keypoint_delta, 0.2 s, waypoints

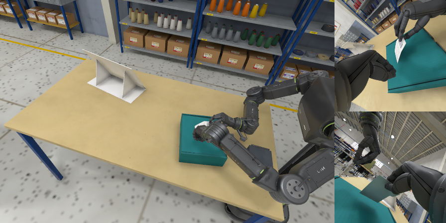R 281 718 616, -84 53 10, -53 -85 7, 0, tips 13 34 103, 18 43 105, 3 45 104, -10 42 101, -23 40 92. L 218 720 519, 1 100 0, 24 0 -97, 0, tips 12 -34 104, 18 -42 105, 4 -41 105, -10 -42 102, -23 -44 92. Base. Camera 906, 5 72 69, 100 -7 0

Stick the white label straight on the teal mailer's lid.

R499508499502503502498495503t501508498i499494497m500498499r500500500l500500500 L500504511498501499498501499t501496499i500503500m500501499r500500500l500499500
